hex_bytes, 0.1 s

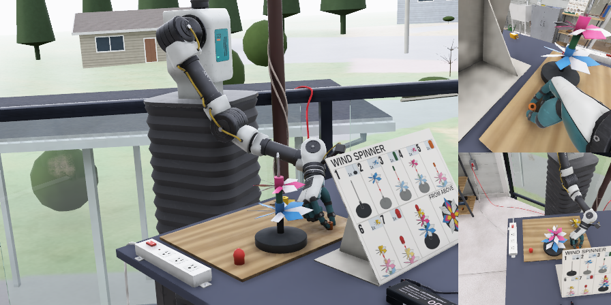R 240 567 1446, 38 87 -33, -65 0 -76, 6, tips 15 29 124, 16 58 125, 7 43 74, -10 41 66, -21 39 59. Base. Camera 595, -1 24 97, 100 6 0

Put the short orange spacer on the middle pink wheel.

85580477380B8067D6FFF8008117F9800800800800800800800800800800800800800800800
